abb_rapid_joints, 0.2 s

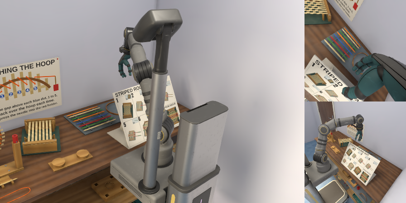R joints -29 21 -64 72 24 90 -32, 441 -104 335, -47 -2 -88, 88 3 -47, 43, tips 13 11 104, 18 68 105, 3 67 105. Torso joints 517. Base. Camera -763 869 990, 64 -62 -46, -67 -74 8
MoveAbsJ [-29.0,21.2,-63.6,71.9,23.8,90.4,-31.8], vmax, fine, tool0;
g_MoveTo 43.5;
Set_thumb [12.8,11.5,103.9];
Set_index [17.7,67.7,104.9];
Set_middle [3.5,67.4,105.3];
Set_torso [517.1];
Set_base [0.0,0.0,0.0];

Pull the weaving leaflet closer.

MoveAbsJ [-13.9,28.3,-60.2,65.1,30.0,92.6,-40.7], vmax, fine, tool0;
g_MoveTo 43.6;
Set_thumb [12.9,11.2,103.9];
Set_index [17.7,67.8,104.9];
Set_middle [3.5,67.2,105.4];
Set_base [0.1,0.2,0.0];
